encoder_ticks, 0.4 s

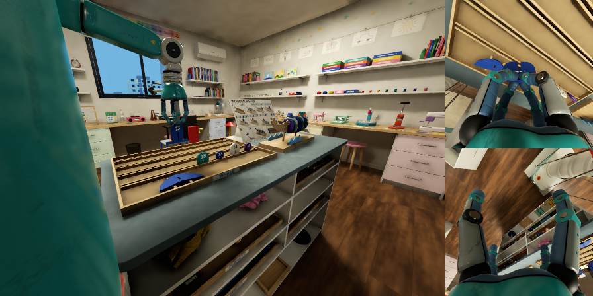R joints 123 68 -89 111 -54 90 156, 371 -196 1179, 0 0 -100, 0 100 0, 126, tips 0 -73 123, 72 0 123, 0 72 123, -72 0 123. L joints 40 113 -49 101 -70 77 82, 333 584 1019, 0 0 -100, 20 98 0, 5, tips 0 9 122, 10 0 121, 0 -9 122, -10 0 122. Torso joints 451. Base. Head 52 17. Camera 134 73 1089, 59 75 -30, 78 -62 0
3445,2817,1037,3307,1432,3076,3823,126,0,-73,123,72,0,123,0,72,123,-72,0,123,2503,3338,1489,3197,1256,2930,2979,5,0,9,122,10,0,121,0,-9,122,-10,0,122,451,0,0,2048,2636,2245

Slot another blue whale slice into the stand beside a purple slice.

3445,2816,1037,3306,1433,3076,3822,126,0,-73,123,72,0,123,0,72,123,-72,0,123,2732,3074,1511,2988,1105,3171,3392,0,0,-7,112,-10,0,108,-1,13,107,12,0,106,450,0,0,2048,2635,2245
